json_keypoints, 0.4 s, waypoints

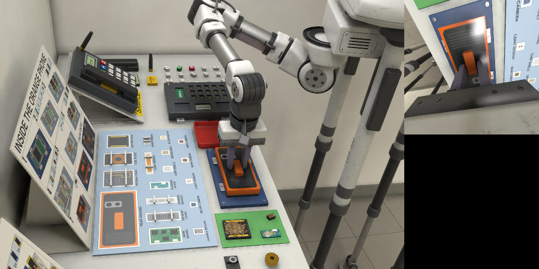R 457 271 50, 0 0 -100, 97 23 0, 26. Base. Camera 538 1168 777, 1 -81 -58, -100 -7 7
{"arm": {"points": [456.4, 271.0, 169.9, 434.2, 265.6, 49.8, 479.2, 276.2, 49.9]}, "base": [0.0, 0.0, 0.000]}

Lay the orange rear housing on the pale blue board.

{"arm": {"points": [456.9, 271.0, 171.9, 441.6, 267.6, 51.9, 471.8, 274.3, 51.9]}, "base": [0.2, 0.2, 0.000]}
